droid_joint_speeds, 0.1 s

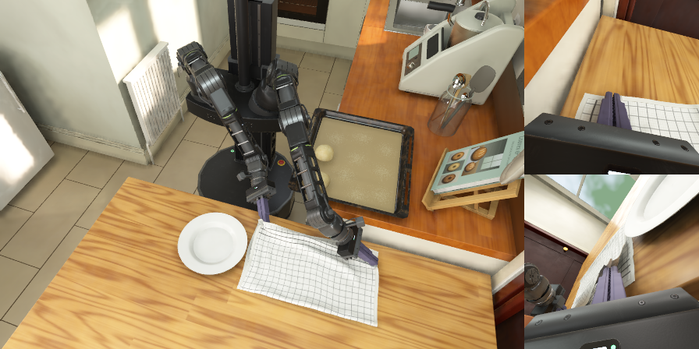R joints -41 83 3 84 -157 61 18, 594 300 29, 89 43 -18, 20 -69 -70, 2. L joints 16 73 -39 37 -36 49 88, 626 685 25, 2 76 -64, 100 -3 0, 2. Torso joints 509. Camera 1251 499 1112, -61 -20 -77, -31 95 0

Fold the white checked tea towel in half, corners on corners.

[0.00, 0.00, 0.00, 0.00, 0.00, 0.00, 0.00, 1.00, -0.06, -0.12, 0.00, 0.13, -0.03, -0.13, -0.07, 0.96, 0.001]
